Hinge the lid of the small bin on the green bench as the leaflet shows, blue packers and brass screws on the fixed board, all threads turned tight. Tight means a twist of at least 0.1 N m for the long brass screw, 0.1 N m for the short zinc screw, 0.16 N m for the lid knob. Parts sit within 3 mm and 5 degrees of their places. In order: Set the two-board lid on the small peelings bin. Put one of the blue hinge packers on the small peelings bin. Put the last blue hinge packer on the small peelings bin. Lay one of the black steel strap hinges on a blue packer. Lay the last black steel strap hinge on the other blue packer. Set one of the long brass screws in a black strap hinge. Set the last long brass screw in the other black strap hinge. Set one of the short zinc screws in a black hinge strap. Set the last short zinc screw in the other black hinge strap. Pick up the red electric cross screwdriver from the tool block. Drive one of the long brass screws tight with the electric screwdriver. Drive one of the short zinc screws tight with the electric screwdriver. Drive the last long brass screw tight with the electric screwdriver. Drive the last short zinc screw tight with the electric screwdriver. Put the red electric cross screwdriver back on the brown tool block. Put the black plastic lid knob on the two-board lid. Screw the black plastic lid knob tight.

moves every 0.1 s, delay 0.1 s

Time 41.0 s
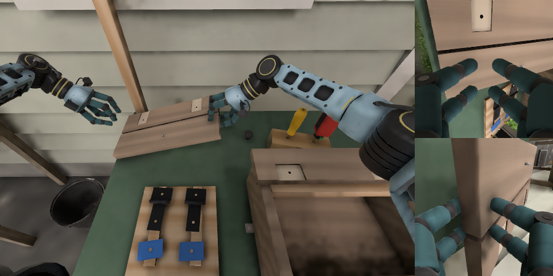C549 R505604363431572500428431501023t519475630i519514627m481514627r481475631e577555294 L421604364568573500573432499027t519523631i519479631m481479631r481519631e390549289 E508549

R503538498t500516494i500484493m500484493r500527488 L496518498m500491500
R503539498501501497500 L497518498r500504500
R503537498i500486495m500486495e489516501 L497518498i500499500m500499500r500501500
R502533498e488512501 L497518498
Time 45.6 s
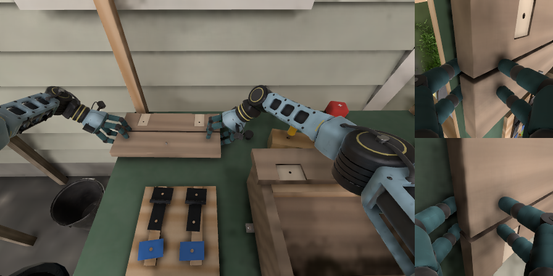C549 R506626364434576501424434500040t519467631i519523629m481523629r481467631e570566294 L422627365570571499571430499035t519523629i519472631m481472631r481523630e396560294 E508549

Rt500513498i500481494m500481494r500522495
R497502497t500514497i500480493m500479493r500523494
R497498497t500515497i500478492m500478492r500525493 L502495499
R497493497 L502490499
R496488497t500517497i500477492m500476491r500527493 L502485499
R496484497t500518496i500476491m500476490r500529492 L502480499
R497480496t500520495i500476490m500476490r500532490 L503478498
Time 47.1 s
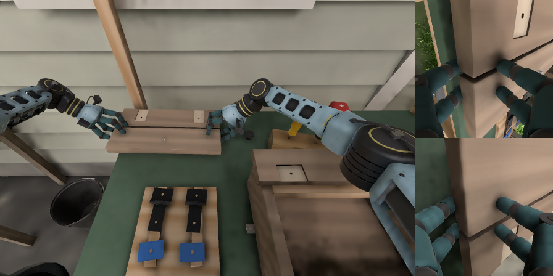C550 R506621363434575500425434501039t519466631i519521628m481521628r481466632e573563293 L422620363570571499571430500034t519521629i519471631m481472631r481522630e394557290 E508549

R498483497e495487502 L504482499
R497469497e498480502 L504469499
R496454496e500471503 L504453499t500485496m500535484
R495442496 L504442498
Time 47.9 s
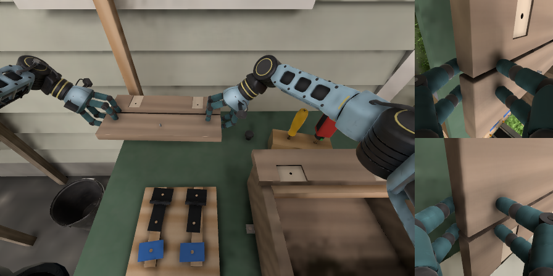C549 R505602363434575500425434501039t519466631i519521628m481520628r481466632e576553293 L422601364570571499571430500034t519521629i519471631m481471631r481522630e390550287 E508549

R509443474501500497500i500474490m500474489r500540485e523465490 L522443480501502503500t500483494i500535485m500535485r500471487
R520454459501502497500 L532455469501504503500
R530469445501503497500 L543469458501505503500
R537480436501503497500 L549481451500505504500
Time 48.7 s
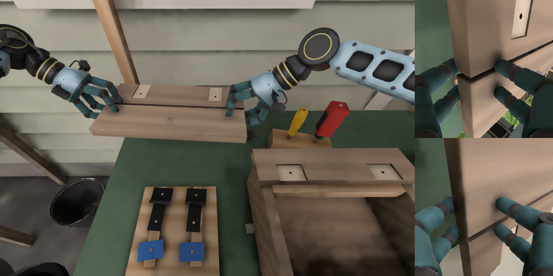C549 R522581339434575506425434506038t519466631i519520628m481520629r481465632e609540273 L439581345570571495571429496034t519519628i519468631m481469631r481520629e380546271 E508549

R541495432500503497500e542499440 L552496445501505504500
R540495434500503497500 L551496447500505504500
R534495442500503497500 L546496453500504504500
R526496453 L538496462500504503500
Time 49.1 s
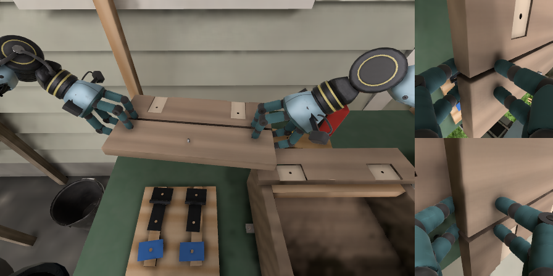C549 R534580322435575508425434509038t519466631i519520628m481519628r481465632e620540258 L451581331570571492570429492034t519519628i519468631m481468631r481520629e378547267 E508549

R515497469 L526497474
hold
R499498492500499497500 L509498492501501504500
hold
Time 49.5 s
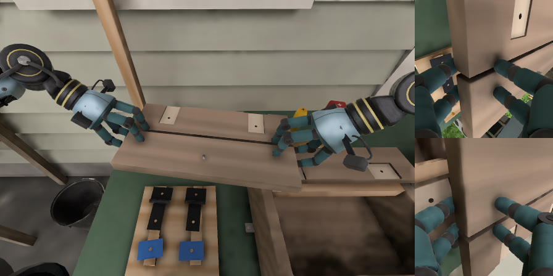C549 R541579311435575510426434511038t519466631i519520628m481518628r481465632e625543245 L459581323570570490570429491034t519518628i519468631m481468631r481519628e377548265 E508549

hold
hold
hold
B498495501
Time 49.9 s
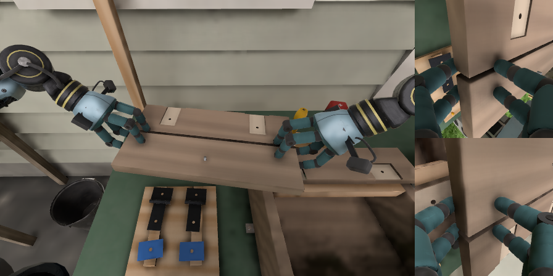C549 R542579310434575510426434511037t519466631i519519628m481518628r481465632e625544245 L460581322570571490570429491034t519518628i519468631m481468631r481519628e377548265 E508549

B495487503
B490477506
B486468507
B483460509
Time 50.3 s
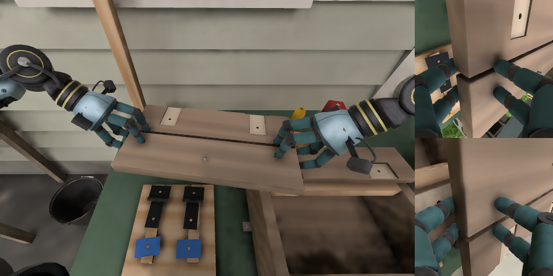C550 R542579310435575509426434511037t519466631i519519628m481518628r481465632e627544243 L460581322570570489570429491034t519518628i519468631m481468631r481519628e378548264 E508549

B480452511
B478445513
B475440514
B474436515
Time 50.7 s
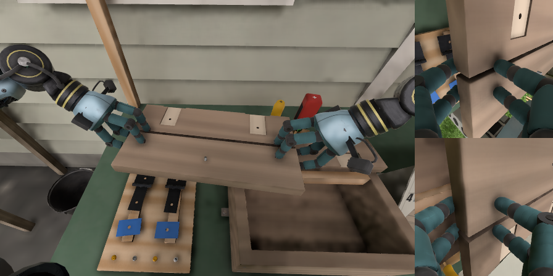C549 R542579310434575509426434511037t519466631i519519628m481518628r481465632e626544244 L460581322570570490570429491034t519518628i519468631m481468631r481519628e378548265 E508549

B473434515
B473433516
B472433515
B473435515
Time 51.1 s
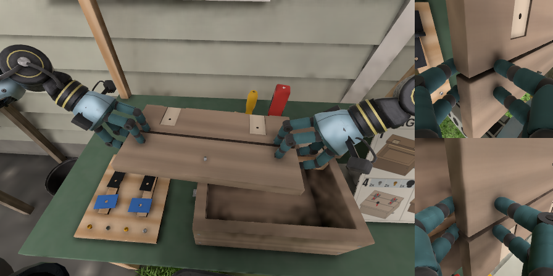C549 R542579310434575510426434511037t519466631i519519628m481518628r481465632e625544245 L460580322570571490570429490034t519518628i519468631m481468631r481519628e377548265 E508549

B475439514
B477444513
B479449512
B482456510
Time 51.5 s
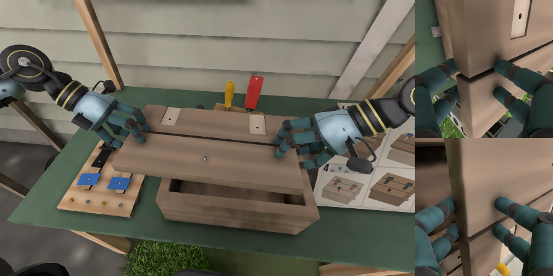C549 R542579311434575510426433511037t519466631i519519628m481518628r481465632e625544245 L460580322570571490570429490034t519518628i519468631m481468631r481519628e376548266 E508549

B485465508
B489474506
B493483504
hold
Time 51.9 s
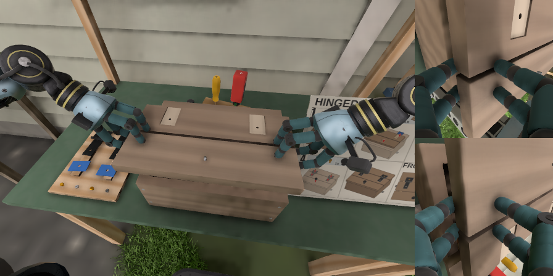C549 R541579311434575510426433511037t519466631i519519628m481518628r481465632e624544245 L459580322570571490570429490034t519518628i519468631m481468631r481519628e376548266 E508549

hold
hold
hold
hold
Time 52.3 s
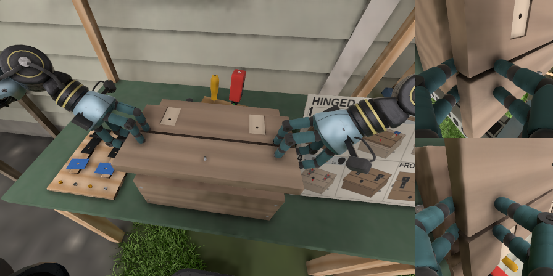C549 R542579310434575509426434511037t519466631i519519628m481518628r481465632e625544245 L460581322570570489570429491034t519518628i519468631m481468631r481519628e377548265 E508549

hold
hold
hold
hold
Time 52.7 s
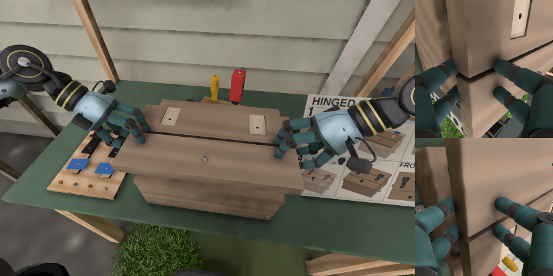C549 R542579310434575510426434511037t519466631i519519628m481518628r481465632e625544245 L460581322570571490570429491034t519518628i519468631m481468631r481519628e377548265 E508549

R495498498
Re497492508 L505498497e502492507
Re498489508 Le502488506
Re498484508 Le502482506
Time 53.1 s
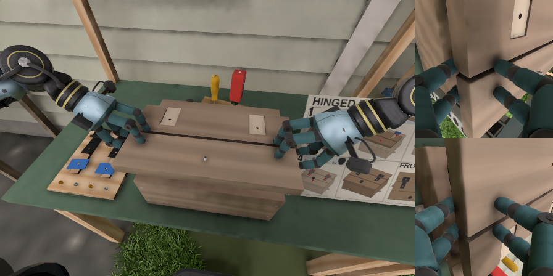C549 R542580310434575509426434511037t519466631i519519628m481518628r481465632e625544245 L460581322570571490570429491034t519518628i519468631m481468631r481519628e377549265 E508549

Re498481508 Le502479506
Re498478508 Le502476506
Re498478508 Le502476506
Re498479508 L505497497e502477507
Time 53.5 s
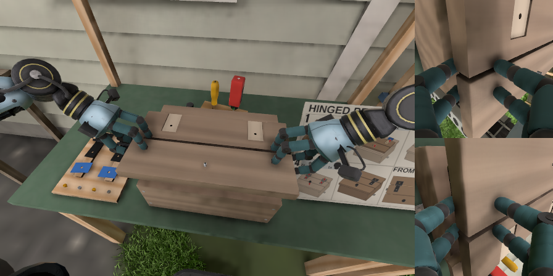C549 R542587310434575509426434511037t519466631i519519628m481518628r481465632e626546245 L460588322570570490570429490034t519518628i519468631m481468631r481519628e377550265 E508549

Le503481507
R496497497
hold
hold
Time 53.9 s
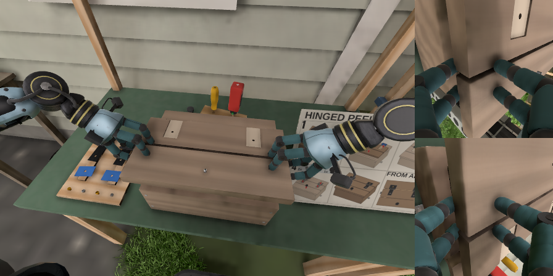C549 R542592310434575510426434511037t519466631i519519628m481518628r481465632e626547245 L460593322570571489570429491034t519518628i519468631m481468631r481519628e377550265 E508549

R495497498
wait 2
R498507499501499497500 L507506497
R500517500 L508514497502500505500
R501525500502498497500 L509522497
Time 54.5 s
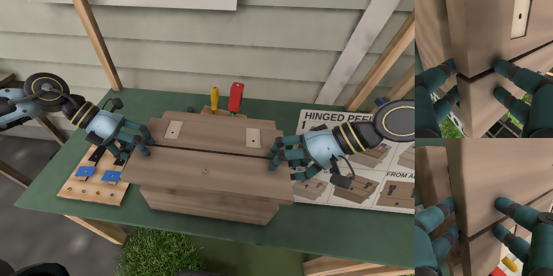C549 R542593310434575510426433511037t519466631i519519628m481518628r481465632e626547245 L460594322570570490570429490034t519518628i519468631m481468631r481519628e377550265 E508549

R502526500 L509522498503500505500
R500519500 L508516498
R499510498501499497500 L506508497
hold
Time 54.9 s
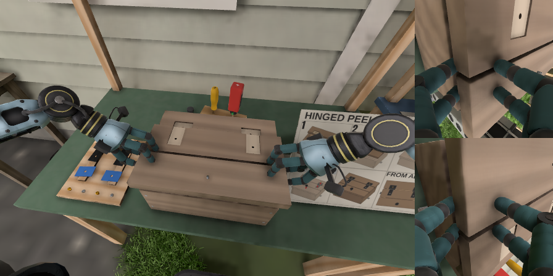C549 R543600311434574510426433509037t519466631i519519628m481518628r481465632e626549244 L461601322570571491571430490034t519518628i519468631m481468631r481519628e377551266 E508549

hold
hold
hold
R496502498501499496500 L504501497
R496506498t500519496i500481493m500482493r500531491 L504505497502500504500t500489496i500530490m500530490r500480492
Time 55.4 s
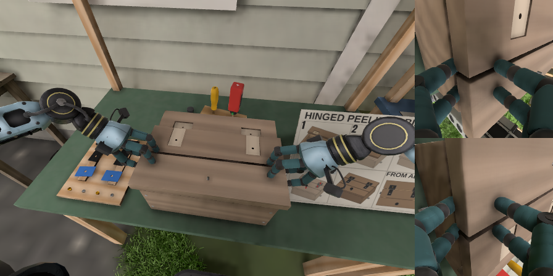C549 R543601311433574510427433509037t519466631i519519628m481518628r481465632e626550244 L461602322570571491571430490034t519518628i519468631m481468631r481519628e377551266 E508549

Rt500507499i500493498m500494498r500511498 L504505497t500496499i500511498m500511498r500493498
R497503498t500499500i500501500m500501500r500499500 Lt500501500i500499500m500499500r500501500
R497500498t500498500i500503500m500503500r500498500 Lt500504500i500498500m500498500r500504500
Lt500506501i500499500m500498500r500506501
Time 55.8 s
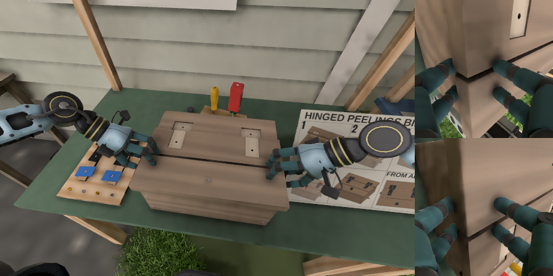C549 R543603311434574510426433509039t519463631i519518628m481516627r481462632e626550245 L462604322569572492571431490037t519517628i519464632m481465631r481518628e377551266 E508549

hold
Ri500501502m500501502r500503499
Rt500511499i500492500m500492500r500513499 Li500507500m500504500
Rt500518498i500483496m500483496r500524497 Li500509500m500506500
